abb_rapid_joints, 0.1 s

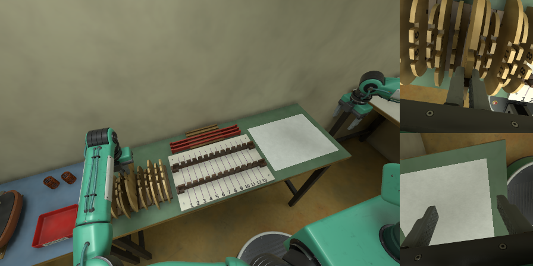R joints 132 71 -124 113 -76 91 -52, 493 -411 981, 0 0 -100, -100 1 0, 82. L joints 112 73 -102 81 95 -99 8, 565 594 989, 0 -1 -100, -1 -100 1, 8. Torso joints 528. Base. Camera 106 392 1646, 63 -17 -76, -31 -95 -5
T_ROB_R: MoveAbsJ [132.2,70.9,-124.0,112.6,-75.8,91.2,-51.6], vmax, fine, tool0;
T_ROB_R: g_MoveTo 82.0;
T_ROB_L: MoveAbsJ [112.1,72.9,-102.4,81.3,95.3,-99.4,7.5], vmax, fine, tool0;
T_ROB_L: g_MoveTo 7.8;
Set_torso [528.4];
Set_base [0.0,0.0,0.0];

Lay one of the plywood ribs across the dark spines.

T_ROB_R: MoveAbsJ [132.3,70.9,-123.9,112.5,-75.6,91.3,-51.6], vmax, fine, tool0;
T_ROB_L: MoveAbsJ [117.4,70.6,-101.5,79.2,96.4,-105.6,8.0], vmax, fine, tool0;
T_ROB_L: g_MoveTo 6.4;
Set_torso [527.2];
Set_base [0.1,0.1,0.0];
